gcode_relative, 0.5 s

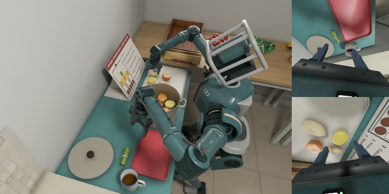R 461 -271 94, 9 -14 -99, 86 51 1, 78. L 396 300 236, 10 15 -98, -81 58 1, 74. Base. Camera 252 782 985, 16 -67 -73, -97 -26 3

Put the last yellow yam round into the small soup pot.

T1 G91 G1 X1.3 Y-1.3 Z-49.0
